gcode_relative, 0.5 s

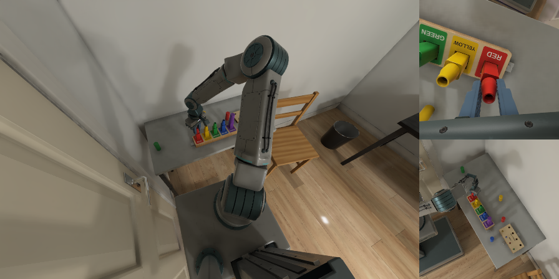R 511 28 111, 1 1 -100, -47 88 0, 21. Base. Head -19 55. Camera -9 127 774, 54 -18 -82, -32 -95 0

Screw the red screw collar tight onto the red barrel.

G91 G1 X-0.6 Y0.0 Z-0.6 A-0.1 B0.6 C-56.3 S16.9
